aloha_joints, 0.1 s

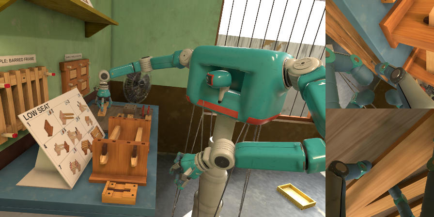R joints 19 77 -33 59 -93 72 10, 353 -698 86, 0 0 -100, -87 50 0, 36, tips 0 -24 123, 89 0 115, 0 26 123, -89 0 114. L joints 47 46 -75 100 -106 27 26, 432 69 79, 20 -71 -68, 81 -27 52, 6, tips 0 0 123, 19 0 91, 0 -19 91, -19 0 91. Torso joints 592. Base. Camera 866 456 505, -64 -70 -31, -76 65 10
[0.825, 0.800, -1.303, 1.740, -1.852, 0.474, 0.456, 0.05, 0.000, 0.000, 0.123, 0.019, 0.000, 0.091, 0.000, -0.019, 0.091, -0.019, 0.000, 0.091, 0.327, 1.344, -0.570, 1.029, -1.619, 1.248, 0.182, 0.29, 0.000, -0.024, 0.123, 0.089, 0.000, 0.115, 0.000, 0.026, 0.123, -0.089, 0.000, 0.114, 0.592, 0.000, 0.000, 0.000]

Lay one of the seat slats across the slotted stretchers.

[0.825, 0.800, -1.303, 1.740, -1.852, 0.473, 0.456, 0.04, 0.000, 0.000, 0.123, 0.019, 0.000, 0.092, 0.000, -0.020, 0.091, -0.019, 0.000, 0.092, 0.332, 1.449, -0.539, 1.124, -1.566, 1.325, 0.223, 0.17, 0.000, -0.013, 0.119, 0.086, 0.000, 0.117, 0.000, 0.011, 0.117, -0.084, 0.000, 0.118, 0.592, 0.000, 0.000, 0.000]
